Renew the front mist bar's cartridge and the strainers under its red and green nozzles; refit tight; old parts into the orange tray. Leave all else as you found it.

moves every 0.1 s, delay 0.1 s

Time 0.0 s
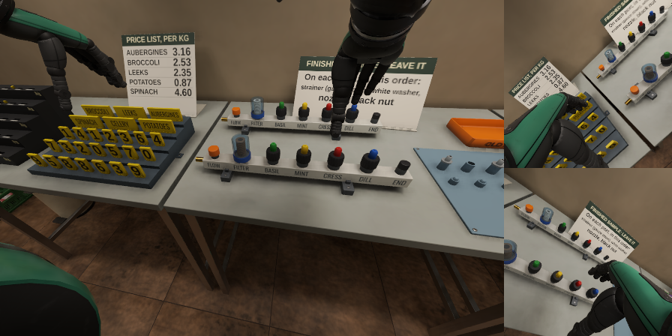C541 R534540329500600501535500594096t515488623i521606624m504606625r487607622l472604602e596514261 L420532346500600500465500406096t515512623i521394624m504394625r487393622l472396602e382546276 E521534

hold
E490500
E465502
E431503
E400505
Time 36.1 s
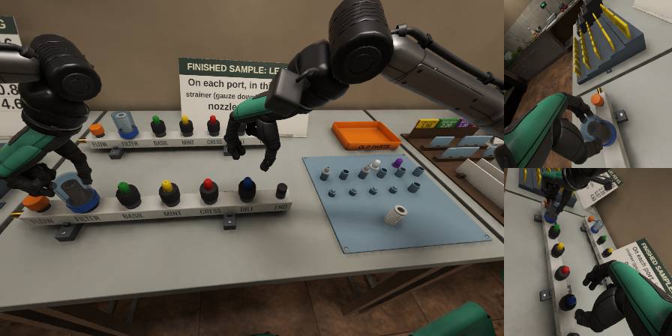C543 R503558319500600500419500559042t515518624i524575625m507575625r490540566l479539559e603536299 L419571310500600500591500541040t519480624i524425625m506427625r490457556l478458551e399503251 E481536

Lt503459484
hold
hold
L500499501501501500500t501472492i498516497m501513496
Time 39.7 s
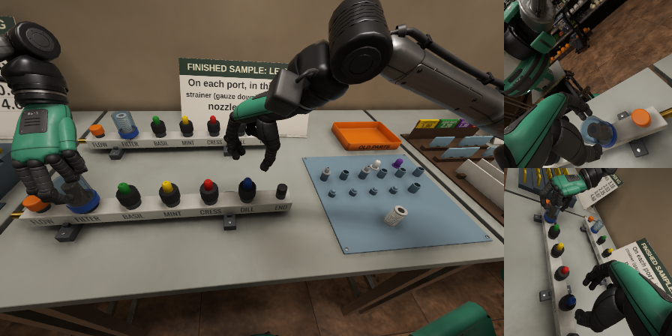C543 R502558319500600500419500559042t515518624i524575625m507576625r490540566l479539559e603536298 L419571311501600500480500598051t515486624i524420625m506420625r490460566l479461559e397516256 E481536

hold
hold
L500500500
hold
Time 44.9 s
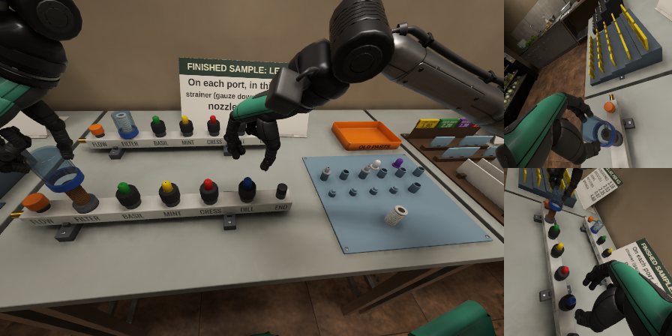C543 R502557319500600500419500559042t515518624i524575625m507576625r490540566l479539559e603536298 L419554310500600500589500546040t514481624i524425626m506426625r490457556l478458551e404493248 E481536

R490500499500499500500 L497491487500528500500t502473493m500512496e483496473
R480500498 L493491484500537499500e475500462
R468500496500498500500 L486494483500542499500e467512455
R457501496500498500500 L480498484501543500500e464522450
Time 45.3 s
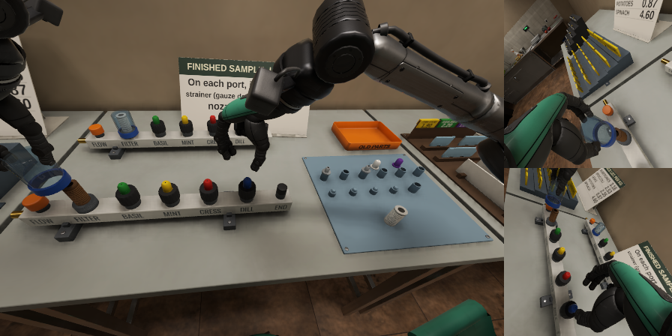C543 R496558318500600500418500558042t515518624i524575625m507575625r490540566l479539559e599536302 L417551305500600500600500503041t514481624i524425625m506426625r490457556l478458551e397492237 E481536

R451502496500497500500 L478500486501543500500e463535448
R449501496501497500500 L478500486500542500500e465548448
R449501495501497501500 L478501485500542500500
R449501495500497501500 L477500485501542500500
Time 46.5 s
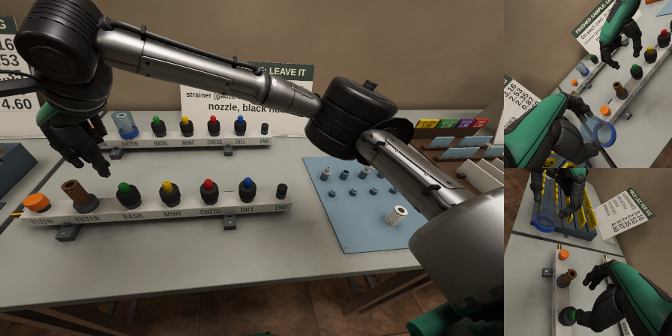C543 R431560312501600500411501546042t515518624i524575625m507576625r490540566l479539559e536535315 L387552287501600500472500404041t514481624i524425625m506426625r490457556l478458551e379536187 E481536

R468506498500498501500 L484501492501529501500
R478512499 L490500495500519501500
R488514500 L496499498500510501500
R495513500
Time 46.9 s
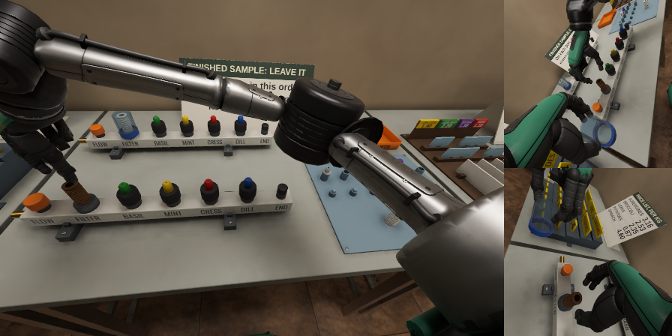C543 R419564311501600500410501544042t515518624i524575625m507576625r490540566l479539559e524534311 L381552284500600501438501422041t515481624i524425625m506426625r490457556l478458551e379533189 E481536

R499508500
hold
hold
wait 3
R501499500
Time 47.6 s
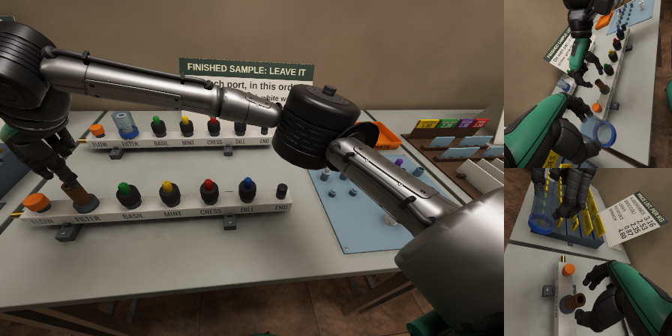C543 R418567311500600500410500544042t515518624i524575625m507576625r490540566l479539559e523536311 L380552284500600501437500422041t515481624i524425625m506426625r490457556l478458551e378533190 E481536

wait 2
R500500500
R500506500
R500512500
R500514500
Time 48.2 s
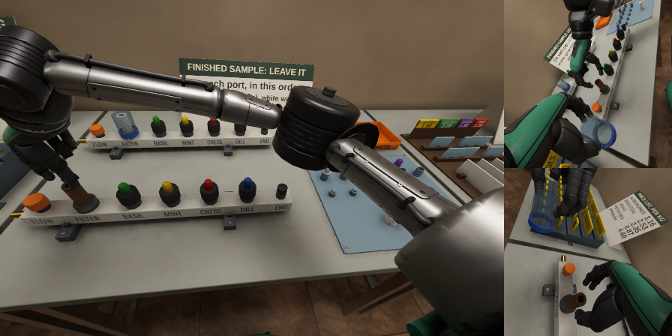C543 R418568311500600500410500544042t515518624i524575625m507576625r490540566l479539559e523537311 L380552284500600501437500422041t515481624i524425625m506426625r490457556l478458551e378533190 E481536

R500514500
R500513500
R500511500
hold
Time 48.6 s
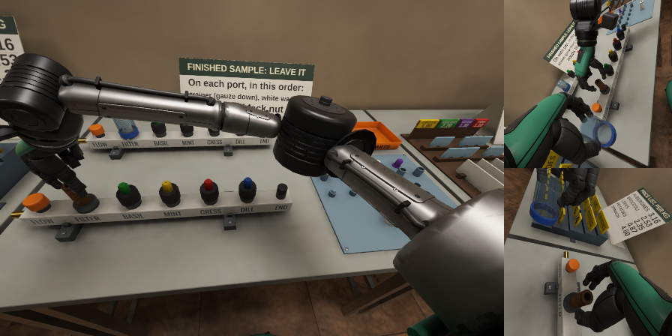C543 R418574311500600500410500544042t515518624i524575625m507576625r490540566l479539559e523540311 L380552284500600501437500422041t515481624i524425625m506426625r490457556l478458551e378533190 E481536

R500501500
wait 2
Rt500505500i500494500m500494500
Rt500511500i500488500m500489500
Rt500512500i500487500m500488500
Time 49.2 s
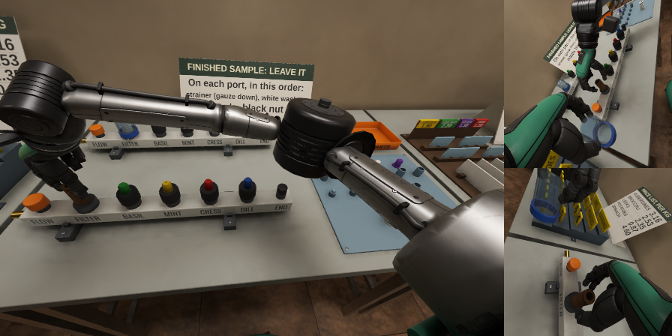C543 R418575311500600500410500544037t515521624i524572626m507573625r490540566l479539559e524541311 L380552284500600501437500422041t515481624i524425625m506426625r490457556l478458551e378533190 E481536

Rt500511500i500489500m500489500
Rt499500500m500495500
Rt500505499i499496499m500497499
Rt502519493i498491496m499492495r500500498l500501498
R501500499t503531488i497486494m499487493r500500497l500500497
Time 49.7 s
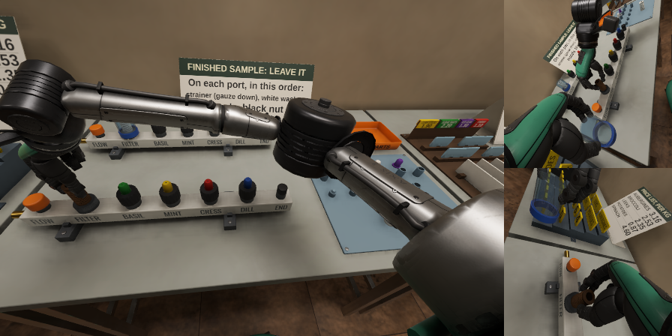C543 R418575311500600500410500544021t515527625i524562626m507563626r490540566l479539559e524541311 L380552284500600501437500422041t515481624i524425625m506426625r490457556l478458551e378533190 E481536

R501497499t504534486i497484494m499485493l501500497
R501492500i497483494m499484493r500500497l501501498 Lt504473493
R500487500r500500497l501501498
R500483500l500500498
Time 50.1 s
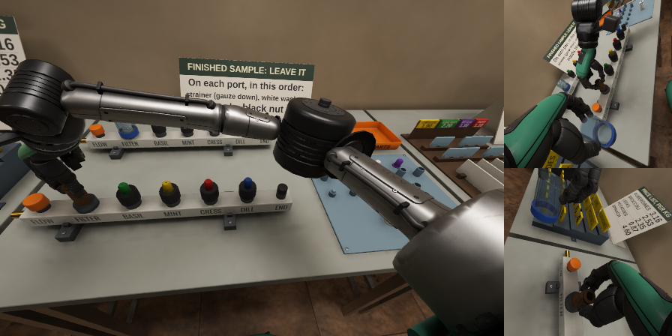C543 R418575311500600500410501544017t516530624i524562626m506563625r490540563l479539556e524540311 L380552284500600501437500422041t515481624i524425625m506426625r490457556l478458551e378533190 E481536

R501482500t503532486r500500497l500500498
R501480499e499489500
R501482499i497483493r500501497l500501498e499489500
R500484500e500492500
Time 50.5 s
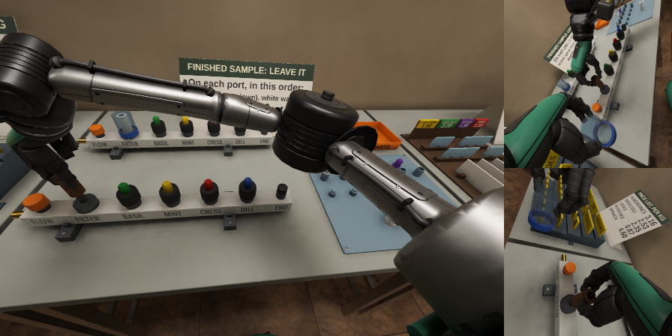C543 R418568311500600500410500544017t516531624i524562626m505563625r490540560l479540554e523537311 L380552284500600501437500422041t517481624i524425625m506426625r490457556l478458551e378533190 E481536

R503483502e502492501
R509479504500501500500t502531487r500501498l500501499e505491502 Lt501473493m500511497
R517481508500502500500e514493505
R526488512500503500500e521497508
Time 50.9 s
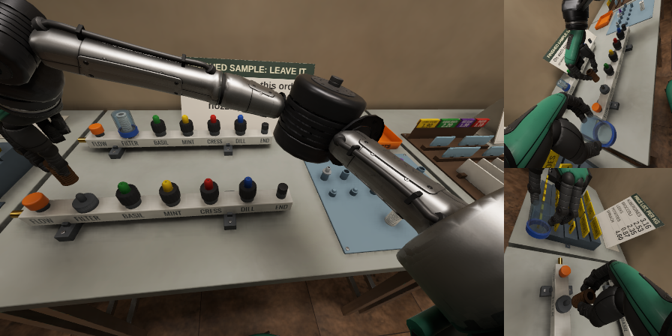C543 R420560312500600500410500544017t515530624i523561625m505563625r490541558l478541552e524533311 L381552284500600501437500422041t516481624i524425625m506426625r490457556l478458551e378533190 E481536

R535497516500504500500e532503511
R542502520500506500500r500502499l500500499e541506512
R547504523500506499500e544507510
R548505523500506499500e545507507
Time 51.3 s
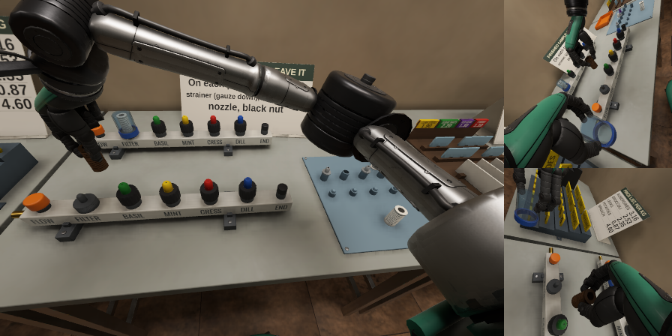C543 R434557319499600500413499550017t515530624i523561625m505563625r490542556l478542551e537533315 L380552284500600501437500422041t516481624i524425625m507426625r490457556l478458551e378533190 E481536

R549504522500506499500e546506503
R549505522499506499500e546506500
R548504523499506500500e545505497
R548505523500506500500e544506495
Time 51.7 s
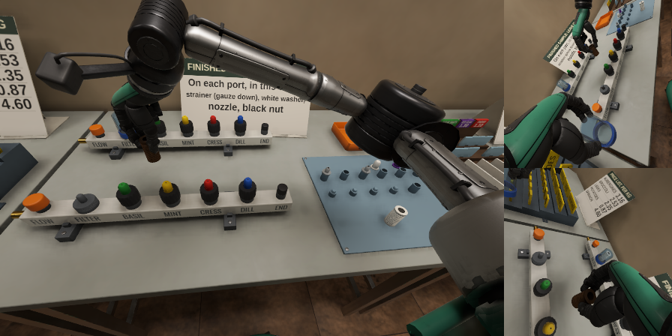C543 R454560329500600500418499558017t515530624i523561625m505563625r490543556l478542551e556537317 L380552284500600501437500422041t516481624i524425625m507426625r490457556l478458551e378533190 E481536

R548504523500507499500e542505492
R548504523499507499500e542504489
R548503523500506499500e540502487
R548505523500506499500e538503485
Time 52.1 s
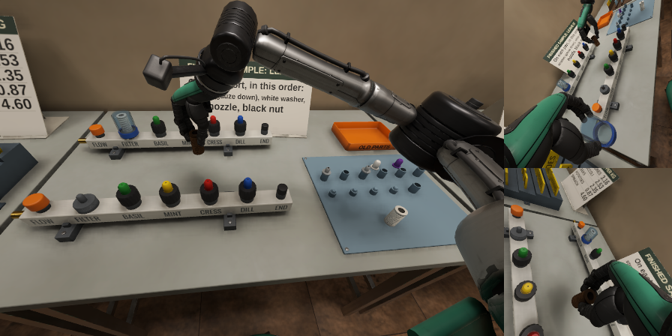C543 R475562339499600500425499566017t515530624i523561625m505563625r490543556l478542551e575539314 L380552284500600501437500422041t516481624i524425625m507426625r490457556l478458551e378533190 E481536

R548504523500506500500e536502483
R548504523500506500500e535500481
R548505523500506500500e531500481
R548504523500506500500e529499480
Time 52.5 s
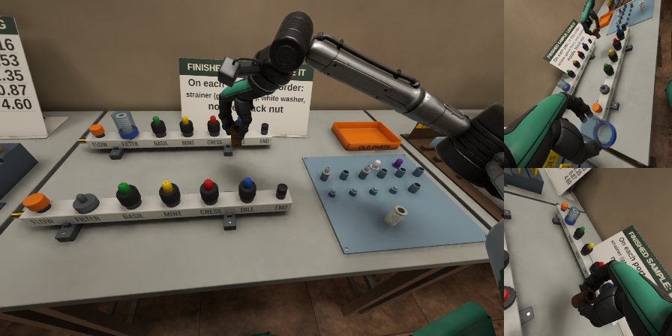C543 R496564349499600500431499572017t515530624i523561625m505563625r490543556l478542551e591539307 L380552284500600501437500422041t516481624i524425625m507426625r490457556l478458551e378533190 E481536

R548504523500507499500t502531487m501483491e526499480
R548504523500507499500e524498480
R548504523500506500500e522498480
R548505523499506500500e518498482 Lt501473493
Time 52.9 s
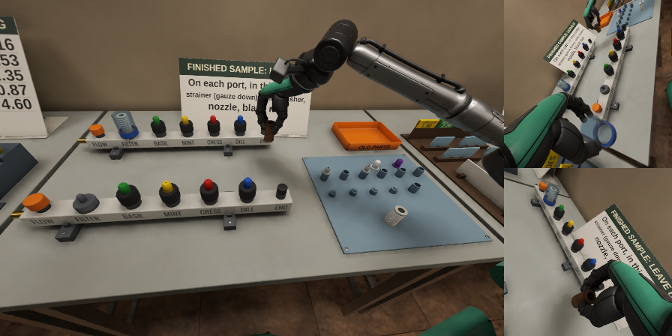C543 R517565359500600501438499579017t514530624i523561625m507563625r490543556l478542551e603539298 L380552284500600501437500422041t516481624i524425625m507426625r490457556l478458551e378533190 E481536

R548504523500506500500
R548504523500506500500
R548504523500506499500t506532487m497482492
R548504523500507499500
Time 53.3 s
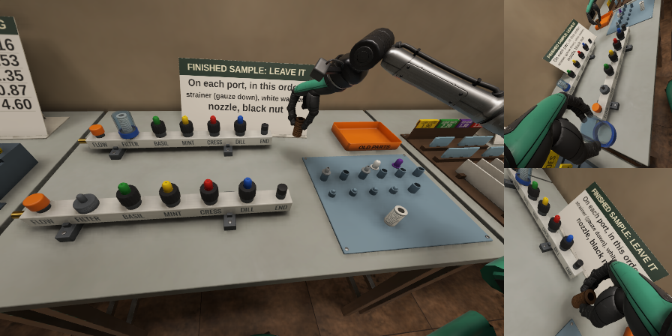C543 R538568370499600500445500584017t511530624i523560625m509564625r490543556l478542551e610538291 L380552284500600501437500422041t515481624i524425625m507426625r490457556l478458551e378533190 E481536

R547504523500507500500t508532487
R548504523501506500500
R548504523501506500500
R548505523500507500500
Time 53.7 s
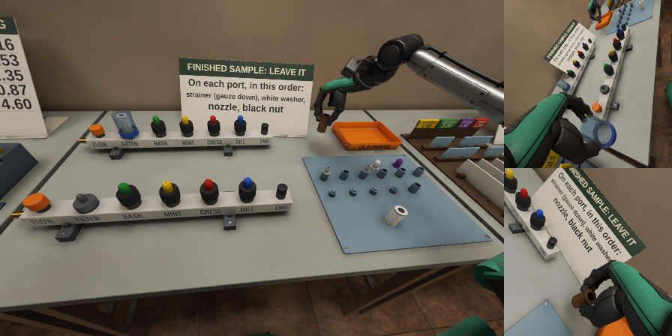C543 R558570380500600500453500589017t512530624i523561625m507563625r490543556l478542551e613538288 L380552284500600501437500422041t515481624i524425625m507426625r490457556l478458551e378533190 E481536

R548505523500507499500
R548504523501506499500
R546503522501506500500
R544504521500506500500t508532487e492499511
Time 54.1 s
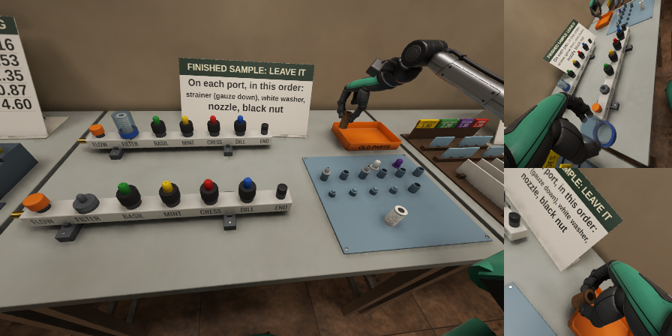C543 R579572390500600500462500593017t513530624i523561625m507563625r490543556l478542551e612538289 L380552284500600501437500422041t515481624i524425625m507426625r490457556l478458551e378533190 E481536

R538506518500505499500e492498509
R529510514501504499500
R518513509
R510515505
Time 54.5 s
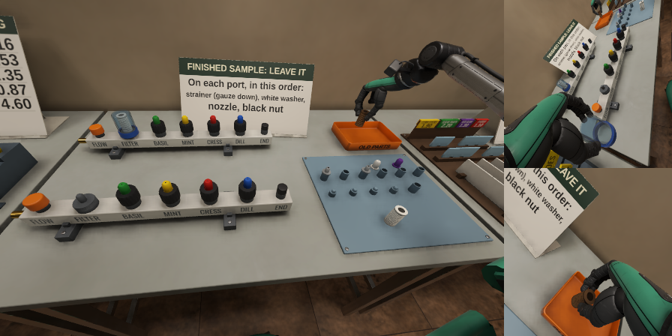C543 R596575398500600500469500595017t516530624i523561625m507562625r490543556l478542551e609538293 L380552284500600501437500422041t515481624i524425625m507426625r490457556l478458551e378533190 E481536

R504512502500501499500
hold
Rt501533486m499485492
hold
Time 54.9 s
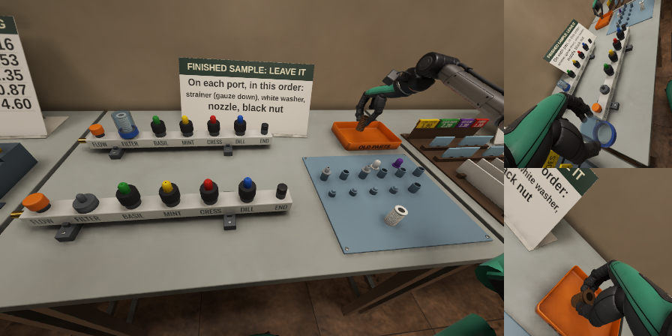C543 R598580399500600500470500596017t518529624i523561625m507561625r490543556l478542551e608540293 L380552284500600501437500422041t515481624i524425625m507426625r490457556l478458551e378533190 E481536

hold
R500509499
R501519498
R501525498
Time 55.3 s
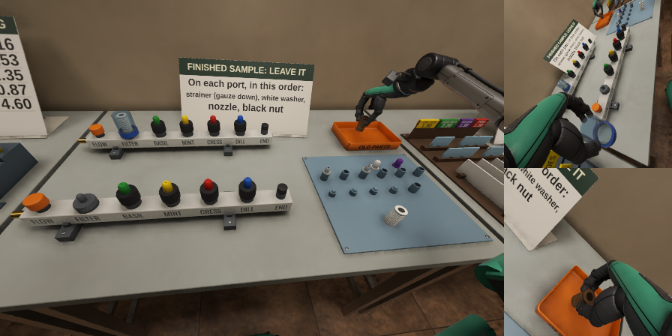C543 R598581399500600500470500596017t518529624i523561625m507562625r490543556l478542551e608540293 L380552284500600501437500422041t515481624i524425625m507426625r490457556l478458551e378533190 E481536

R500525499
R500520500
R500512500t500533486i498484494
R500505500
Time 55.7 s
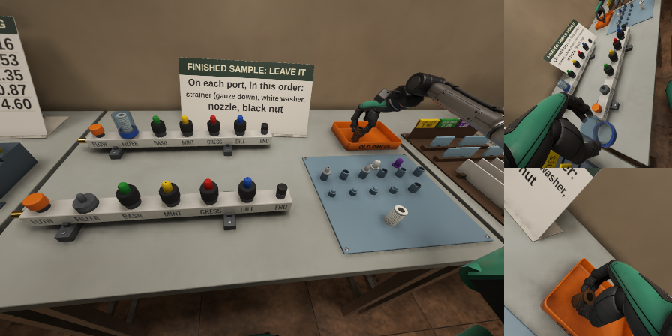C543 R598591399500600500470500596017t517529624i523561625m507562625r490543556l478542551e608543292 L380552284500600501437500422041t515481624i524425625m507426625r490457556l478458551e378533190 E481536

hold
hold
R500503500t501517495i498493498m499491497
Rt501500500i500501500m500499500
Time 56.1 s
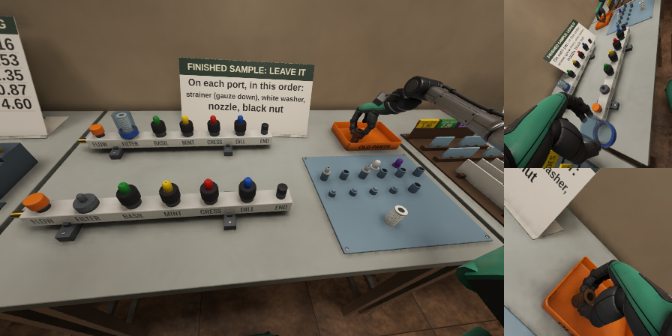C543 R598592399500600500470500596017t515530624i525560625m507563625r490543556l478542551e608543293 L380552284500600501437500422041t515481624i524425625m507426625r490457556l478458551e378533190 E481536

Rt501499500m500501500
Rt501499500i500502500
Rt501499500i500502500m500502500
Rt501498500i500503500m500502500
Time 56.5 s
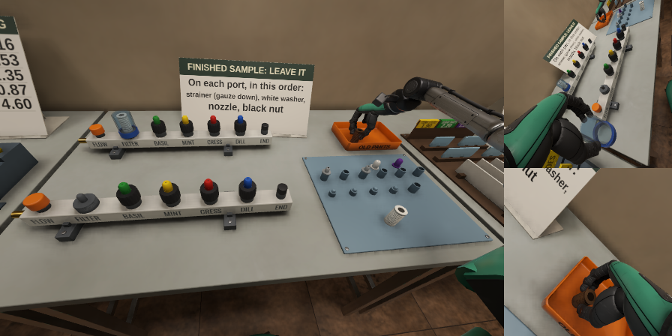C543 R598593399500600500470500596021t515527625i525562625m507564625r490543556l478542551e608543293 L380552284500600501437500422041t515481624i524425625m507426625r490457556l478458551e378533190 E481536

Rt500493500i500509500m500509500r500498504l501499503
Rt499491500i499512500m499511500l500499503
Rt499493500m499508500r500498507l501498506
Rr500500504l500499503
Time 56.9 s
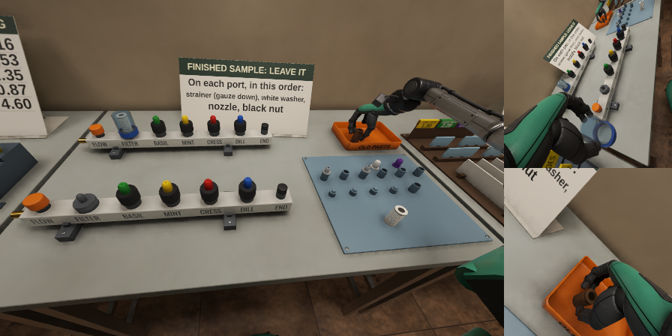C543 R598593399500600500470500596038t515520625i525572625m507574625r490541559l478540553e608543293 L380552284500600501437500422041t515481624i524425625m507426625r490457556l478458551e378533190 E481536

Rt500499500r500500504
Rl500500502
R500495500r500500502
R500487500r500500502
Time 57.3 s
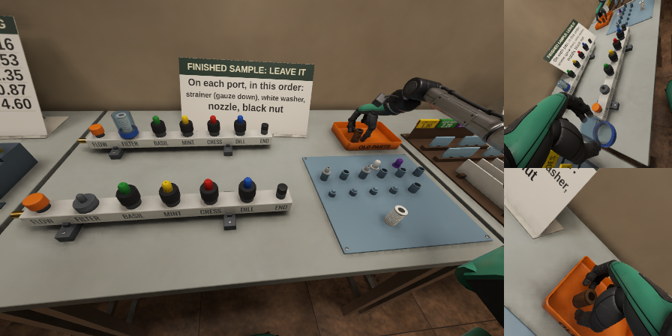C543 R598593399500600500470500596042t515518625i524575625m506575625r490541564l478539556e608543293 L380552284500600501437500422041t515481624i524425625m507426625r490457556l478458551e378533190 E481536

R500479499l501500502
R500474498r500499501
R500473495500499501500 Lt503473493
R499476488500498501500
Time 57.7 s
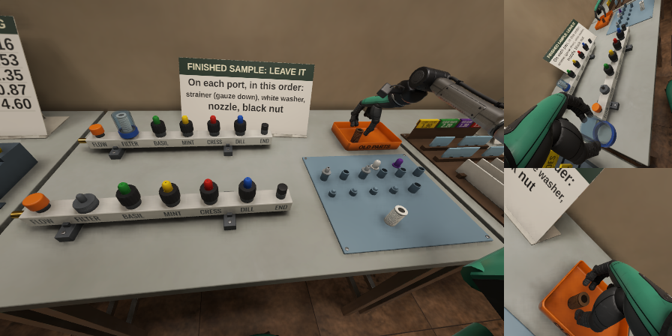C543 R598585398500600500470500596042t515518625i524575625m506575625r490541566l479539559e609541292 L380552284500600501437500422041t515481624i524425625m507426625r490457556l478458551e378533190 E481536

R498483479500496500500
R497492469500494500500
R496497459500492500500
R495499451500491500500
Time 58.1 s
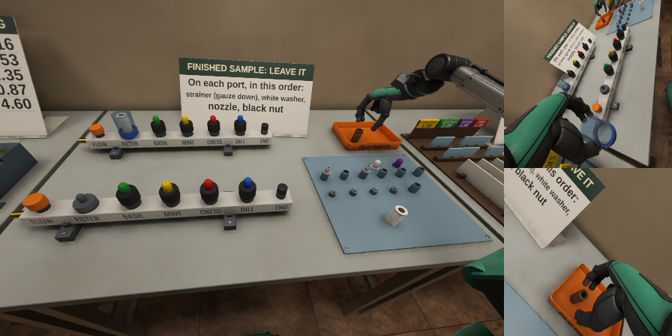C543 R598578390500600501465500594042t515518625i524575625m506575625r490540566l479539559e615538285 L380552284500600501437500422041t515481624i524425625m507426625r490457556l478458551e378533190 E481536

R494500448499491501500
R494501447499491501500e516482456
R494501447499490501500
R494500447499490501500
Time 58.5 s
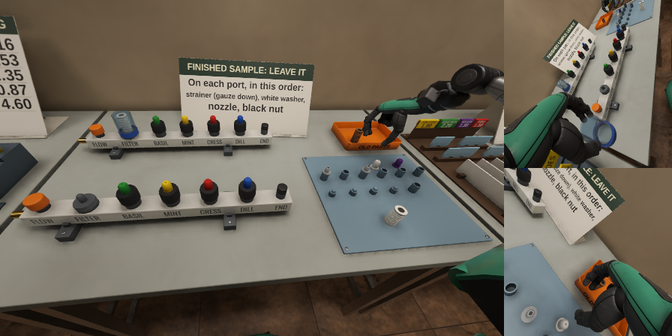C543 R595578369501600501453500588042t515518625i524575625m506575625r490540566l479539559e624530266 L380552284500600501437500422041t515481624i524425625m507426625r490457556l478458551e378533190 E481536

R495500447499490501500
R495500448499490501500
R494500448499490501500
R494500448499490500500
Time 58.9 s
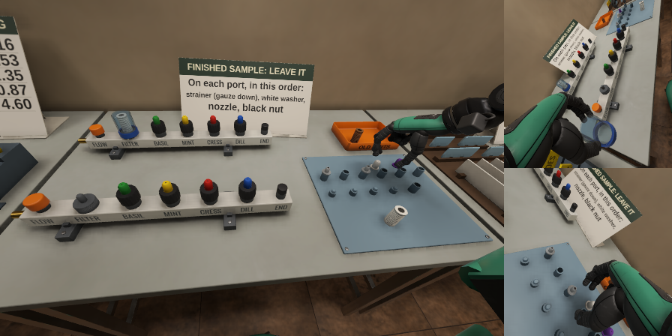C543 R593578346500600501441500581042t515518625i524575625m506575625r490540566l479539559e626524246 L380552284500600501437500422041t515481624i524425626m507426625r490457556l478458551e378533190 E481536

R495500449499491500500
R495500451500491501500
R495502458500492501500
R496505468499494501500
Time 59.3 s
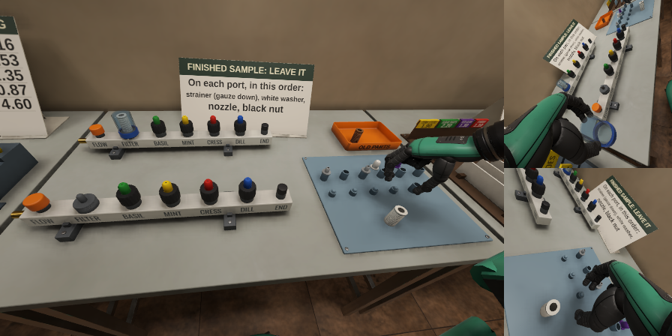C543 R591578324500600501430500572042t515518625i524575625m506575625r490540566l479539559e624521227 L380552284500600501437500422041t515481624i524425626m507426625r490457556l478458551e378533190 E481536

R498509480499496501500
R499512490
R500511496499499500500
hold
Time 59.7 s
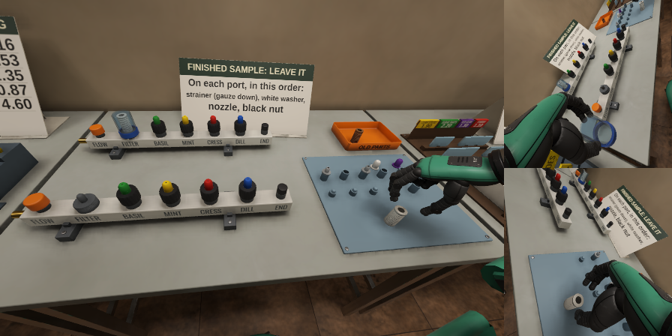C543 R590582315500600501426499567042t515518625i524575625m506575625r490540566l479539559e621522218 L380552284500600501437500422041t515481624i524425625m507426625r490457556l478458551e378533190 E481536

hold
hold
R500505502
R500512503
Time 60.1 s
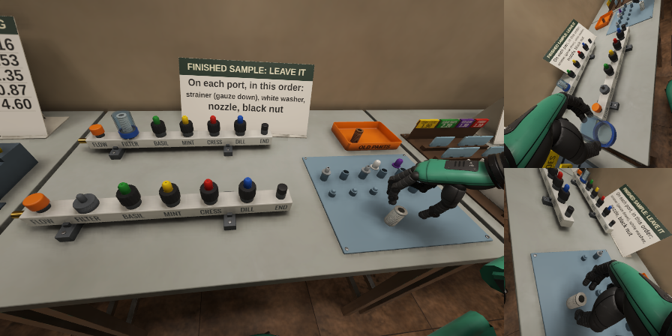C543 R590583314500600500426500567042t515518625i524575625m506575625r490540566l479539559e621522219 L380552284500600501437500422041t515481624i524425626m507426625r490457556l478458551e378533190 E481536

R500515502
R500515501
R500513500
R500510500
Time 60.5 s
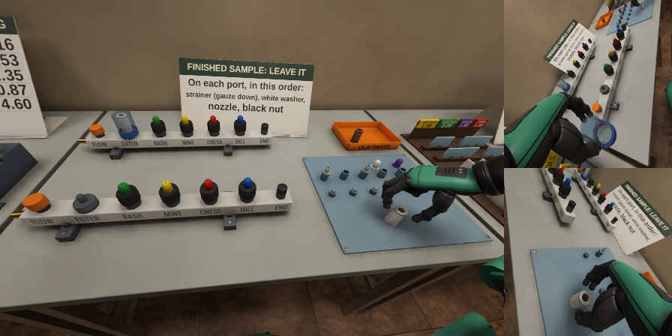C543 R589589315500600500426500567042t515518625i524575625m506575625r490540566l479539559e622522221 L380552284500600501437500422041t515481624i524425626m507426625r490457556l478458551e378533190 E481536

R500506500
hold
hold
hold
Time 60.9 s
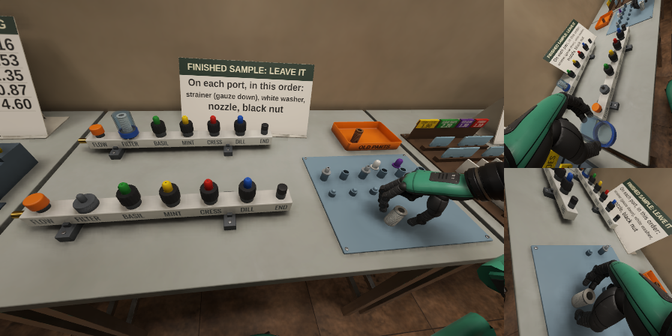C543 R589592315500600500426500567042t515518625i524575625m506575625r490540566l479539559e622523222 L380552284500600501437500422041t515481624i524425626m507426625r490457556l478458551e378533190 E481536

Rt500506500i500495500m500494500
Rt500512500i500489500m500489500
Rt500512500i500488500m500488500
Rt500512500i500488500m500489500
Rt500504499i499498500m500497499
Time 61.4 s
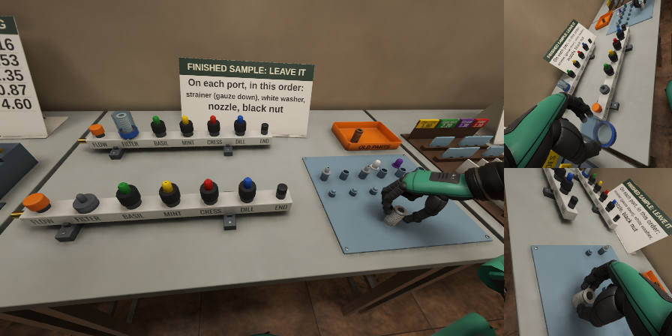C543 R589592315500600500426500567021t515528625i524564625m506565626r490540566l479539559e622522222 L380552284500600501437500422041t515481624i524425626m507426625r490457556l478458551e378533190 E481536

Rt501512496i499496498m499495497r500500498l500500498
Rt502522492i498493497m499491495r500500497
Rt502524491i498490496m499489495l500500497
R500495500t502524491i498487496m500487495r500500497
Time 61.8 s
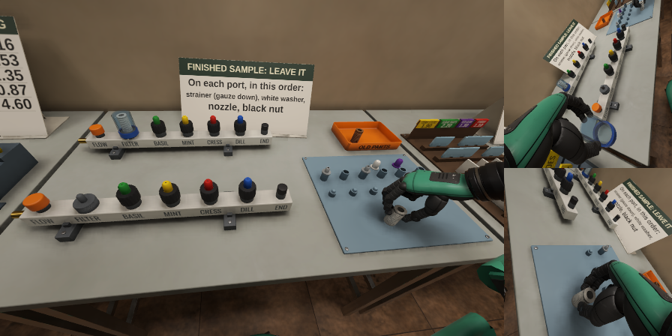C543 R589592315500600500426500567018t516531624i524564625m506564625r490540564l479539557e622522222 L380552284500600501437500422041t515481624i524425626m507426625r490457556l478458551e378533190 E481536

R500486500t502524491r500500497l501501498
R500475500l501501498
R499464500r500500497l501501498
R496458500
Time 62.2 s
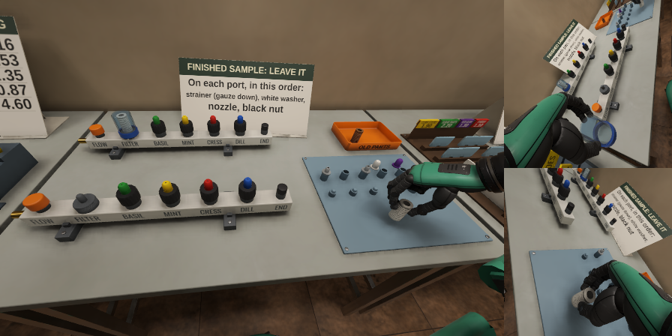C543 R589584315500600500426500567017t515531624i524563625m506563625r491540561l479540555e622522220 L380552284500600501437500422041t515481624i524425625m507426625r490457556l478458551e378533190 E481536

R491457500t502526490i498487495m499486494r500501497l500500498
R485461501500499500500l499500498e501500503
R478468502
R471475503500498500500r499501498l500501499
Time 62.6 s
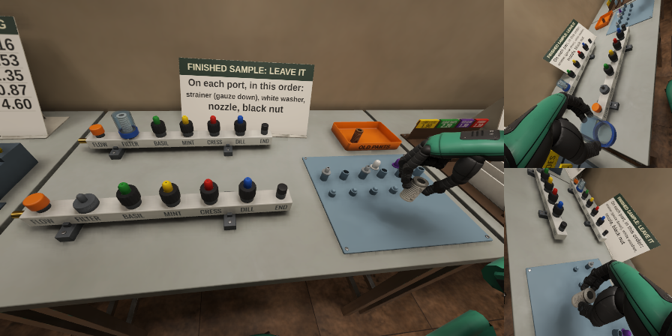C543 R585567316500600500425500566017t515531624i524563625m506563625r491541558l479541552e621521220 L380552284500600501437500422041t515481624i524425626m507426625r490457556l478458551e378533190 E481536

R466481504
R459487505500498500500
R453493505500498501500r500502499l500501499
R449497504500497501500
